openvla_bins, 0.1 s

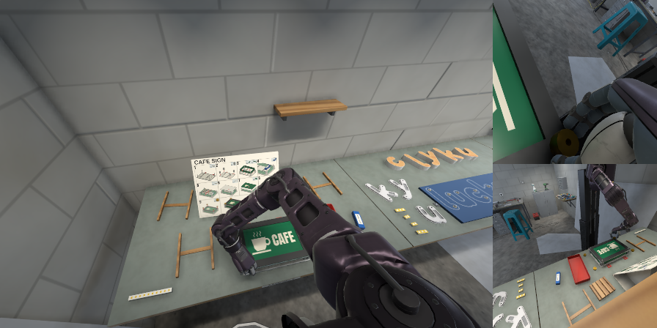R 1 377 642, 0 74 67, 71 47 -53, 27, tips 13 19 104, 20 59 105, 5 59 105, -8 34 55, -18 32 49. Base. Head -28 42. Camera 1607, 0 -74 -67

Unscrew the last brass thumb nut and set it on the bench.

128 128 128 128 159 155 86 128 128 128 128 128 128 128 128 128 128 128 128 128 128 128 128 128 128 128 128
